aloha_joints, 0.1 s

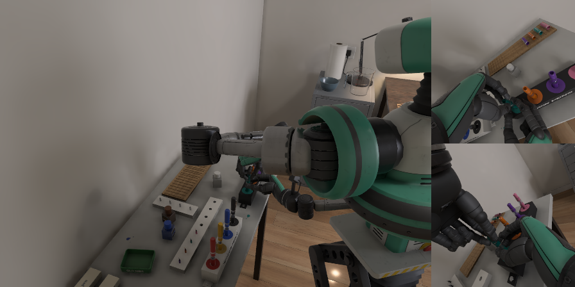R joints 23 1 -78 77 113 48 -4, 410 233 73, 44 87 -21, 89 -45 1, 7, tips 16 35 124, 24 57 125, 7 58 126, -10 43 56, -22 42 51. L joints 78 55 -99 123 42 -100 129, 409 235 110, -2 -1 -100, -53 -85 1, 4, tips 16 -38 124, 24 -58 125, 6 -56 125, -10 -40 66, -21 -39 59. Torso joints 293. Base. Camera -469 573 840, 82 -20 -54, -24 -97 0
[1.354, 0.966, -1.727, 2.138, 0.726, -1.747, 2.256, 0.04, 0.016, -0.038, 0.124, 0.024, -0.058, 0.125, 0.006, -0.056, 0.125, -0.010, -0.040, 0.066, -0.021, -0.039, 0.059, 0.400, 0.015, -1.354, 1.347, 1.976, 0.831, -0.074, 0.07, 0.016, 0.035, 0.124, 0.024, 0.057, 0.125, 0.007, 0.058, 0.126, -0.010, 0.043, 0.056, -0.022, 0.042, 0.051, 0.293, 0.000, 0.000, 0.000]

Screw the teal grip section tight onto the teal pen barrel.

[1.379, 1.159, -1.794, 2.266, 0.543, -1.415, 1.836, 0.00, 0.017, -0.054, 0.118, 0.022, -0.050, 0.122, 0.005, -0.048, 0.121, -0.010, -0.040, 0.063, -0.020, -0.040, 0.056, 0.400, 0.015, -1.354, 1.347, 1.975, 0.832, -0.072, 0.00, 0.019, 0.063, 0.112, 0.020, 0.040, 0.118, 0.006, 0.046, 0.120, -0.010, 0.044, 0.055, -0.022, 0.042, 0.051, 0.293, 0.000, 0.000, 0.000]
